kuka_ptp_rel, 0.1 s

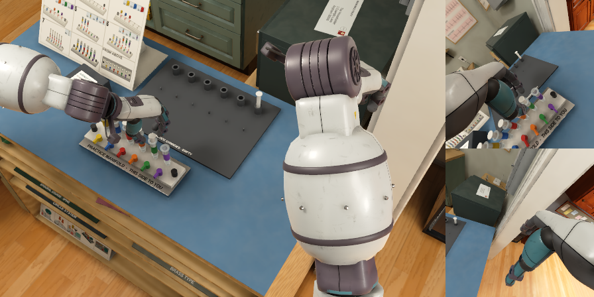R joints 113 31 -47 91 57 -109 42, 792 -154 494, 0 0 -100, 100 0 0, 119, tips 21 -14 152, 30 130 154, 6 130 155. L joints 124 72 -107 130 52 -66 65, 630 290 144, 4 6 -100, -100 4 -4, 29, tips 22 -33 153, 34 -83 154, 9 -83 154. Torso joints 477. Base. Camera 285 -440 1189, 36 44 -82, 76 -65 -2

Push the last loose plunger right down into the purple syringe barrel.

R: PTP_REL {A1 0.01, A2 -0.03, A3 -0.02, A4 -0.08, A5 -0.02, A6 0.03, A7 -0.03}
L: PTP_REL {A1 0.35, A2 -1.36, A3 0.89, A4 -1.79, A5 1.49, A6 -0.25, A7 -0.89}
L: GRIP(29.8)
